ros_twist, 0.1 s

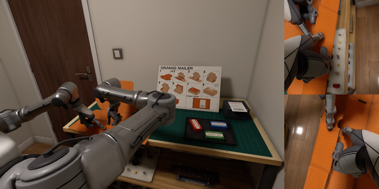R 609 -80 903, -27 -57 -78, 33 71 -62, 0, tips 28 86 92, 26 159 99, 6 43 69, -10 41 63. L 547 110 905, -20 29 -94, -53 77 35, 0, tips 29 -91 94, 34 -157 102, 5 -43 69, -11 -41 64. Base. Camera -43 -444 1419, 86 30 -41, 29 -95 -7

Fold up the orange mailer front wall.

right_twist: {linear: {x: 0.000, y: 0.000, z: 0.000}, angular: {x: 0.00, y: 0.00, z: 0.00}}
right_gripper: {position: 0.000}
right_thumb: {thumb_x: -0.001, thumb_y: 0.019, thumb_z: -0.037}
right_index: {index_x: 0.015, index_y: -0.004, index_z: 0.008}
right_middle: {middle_x: 0.000, middle_y: 0.000, middle_z: 0.000}
right_ring: {ring_x: 0.000, ring_y: 0.000, ring_z: 0.000}
left_twist: {linear: {x: -0.037, y: -0.001, z: 0.012}, angular: {x: -0.04, y: -0.11, z: 0.02}}
left_gripper: {position: 0.000}
left_thumb: {thumb_x: 0.000, thumb_y: 0.000, thumb_z: 0.000}
left_index: {index_x: -0.020, index_y: -0.008, index_z: -0.011}
left_middle: {middle_x: 0.000, middle_y: 0.000, middle_z: 0.000}
left_ring: {ring_x: 0.000, ring_y: 0.000, ring_z: 0.000}
cmd_vel: {linear: {x: 0.000, y: 0.000}, angular: {z: 0.00}}
